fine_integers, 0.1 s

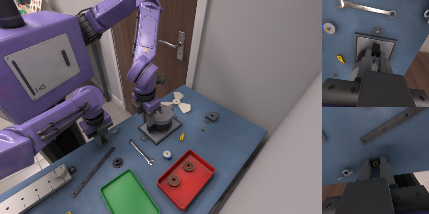R 293 -33 13, 0 0 -100, -37 -93 0, 21. L 439 74 88, 2 5 -100, -92 38 0, 18. Base. Camera 646 -289 544, -29 67 -68, 91 41 1
29267,-3302,1283,-30823,5996,-7,2073,43919,7375,8828,-17183,25713,491,1756,0,0,0

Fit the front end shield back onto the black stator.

29257,-3298,1289,-30823,6017,-7,2073,43929,7373,8514,-17171,25681,497,0,1,0,-3
